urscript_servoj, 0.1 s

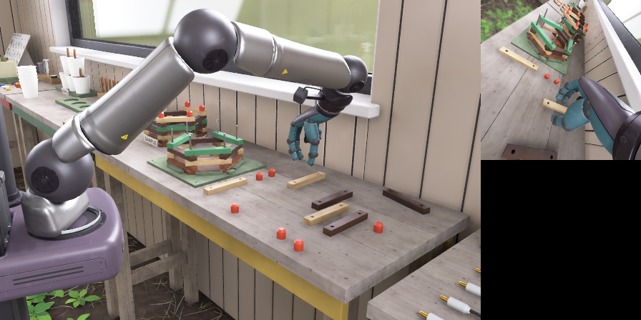R joints 27 50 45 65 3 77 -94, 598 70 85, -1 -1 -100, -16 99 -1, 34, tips 15 22 125, 24 71 126, 6 71 126, -10 40 66, -22 39 60. Torso joints 516. Base. Camera 91 -819 422, 34 88 -32, 93 -36 -1
servoj([0.4708, 0.8812, 0.7880, 1.1384, 0.0598, 1.3392, -1.6326])
rq_move(166)
set_thumb([0.015, 0.022, 0.125])
set_index([0.024, 0.071, 0.126])
set_middle([0.006, 0.071, 0.126])
set_ring([-0.010, 0.040, 0.066])
set_little([-0.022, 0.039, 0.060])
set_torso([0.516])
set_base([0.000, 0.000, 0.0000])

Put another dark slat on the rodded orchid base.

servoj([0.4327, 1.0379, 0.7574, 0.8722, -0.0057, 1.5156, -1.7596])
rq_move(167)
set_thumb([0.015, 0.023, 0.125])
set_little([-0.021, 0.039, 0.060])
